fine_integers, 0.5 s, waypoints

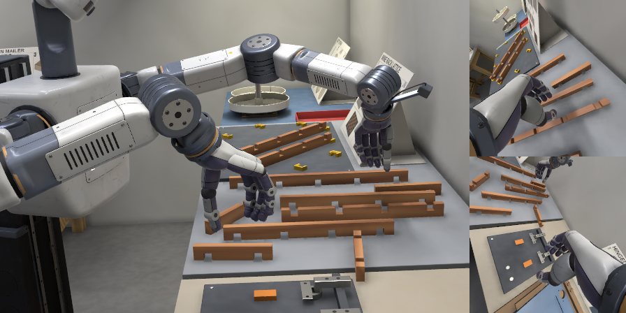R 502 -261 224, 0 0 -100, 57 82 0, 50, tips 15 14 125, 21 79 126, 4 79 125, -12 80 122, -27 82 109. L 668 329 124, 12 -4 -99, 33 -94 8, 27, tips 15 -26 124, 21 -68 125, 4 -68 125, -12 -68 122, -28 -70 109. Base. Camera 806 -1104 598, -32 90 -30, 95 31 -6
50172,-26121,22392,-9350,-29976,-55,5004,1520,1409,12477,2118,7910,12568,403,7917,12535,-1249,8029,12192,-2738,8197,10947,66810,32937,12400,30311,5284,1786,2689,1533,-2591,12429,2092,-6779,12477,432,-6780,12500,-1243,-6804,12151,-2793,-7039,10934,0,0,0

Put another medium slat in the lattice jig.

50113,-26138,22418,-9381,-29980,-28,5039,1512,1430,12477,2128,7945,12569,422,7964,12545,-1251,8100,12192,-2730,8195,10946,63213,28697,8717,30771,3845,1654,2688,1499,-2517,12405,2088,-6774,12479,430,-6775,12503,-1245,-6845,12154,-2786,-7088,10933,-1,5,1
